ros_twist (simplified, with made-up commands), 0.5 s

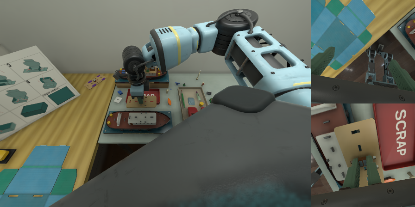R 470 -146 115, 0 0 -100, 84 -54 0, 15. L 400 298 402, 0 0 -100, 0 -100 0, 110. Base. Head -32 54. Camera 169 -38 518, 49 -31 -81, -54 -84 0

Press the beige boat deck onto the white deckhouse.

right_twist: {linear: {x: -0.010, y: 0.008, z: -0.016}, angular: {x: 0.00, y: 0.00, z: 0.00}}
right_gripper: {position: 0.010}
left_twist: {linear: {x: 0.000, y: 0.000, z: 0.000}, angular: {x: 0.00, y: 0.00, z: 0.00}}
left_gripper: {position: 0.110}
cmd_vel: {linear: {x: 0.000, y: 0.000}, angular: {z: 0.000}}
head: {pan: 0.00, tilt: 0.00}
